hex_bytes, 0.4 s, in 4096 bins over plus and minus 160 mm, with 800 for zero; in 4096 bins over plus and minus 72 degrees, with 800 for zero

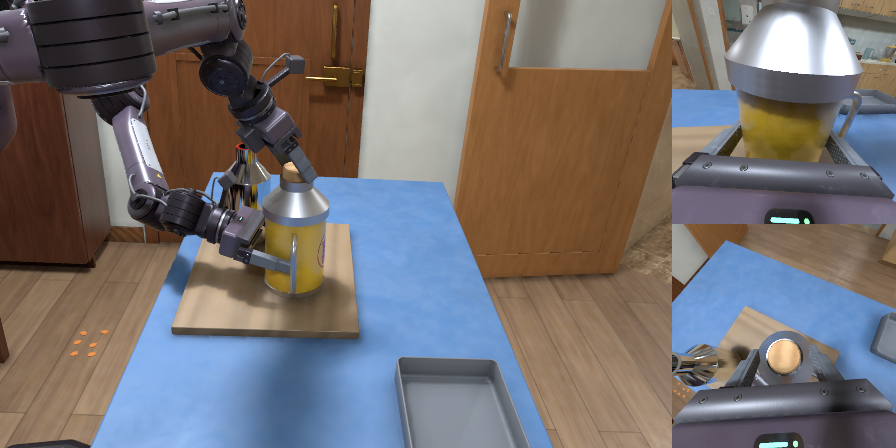R -46 372 923, 47 83 31, 56 0 -83, 70. L -44 529 924, 96 21 -17, -17 0 -99, 110. Base. Camera 613, 2 46 89, 100 -5 0

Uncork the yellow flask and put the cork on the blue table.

8037FF80E806809805CA07FF8057F87FF80A7FA6CF800800800
